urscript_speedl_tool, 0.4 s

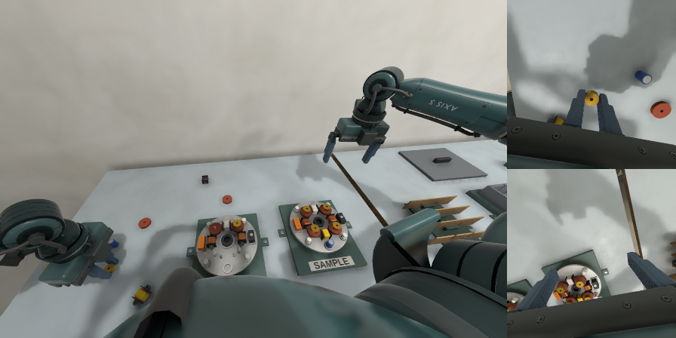R 280 322 397, -1 100 0, 100 1 -1, 110. L -354 456 139, 0 100 -1, -4 1 100, 21. Base. Camera 1299, 0 68 74, 100 0 0

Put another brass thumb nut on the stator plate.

speedl(in_tool([0.000, 0.000, 0.000, 0.00, 0.00, 0.00]), a=5) # right
rq_move(0) # right
speedl(in_tool([-0.075, 0.025, -0.081, -0.01, 0.00, -0.83]), a=5) # left
rq_move(216) # left
set_base([0.000, 0.000, 0.000])
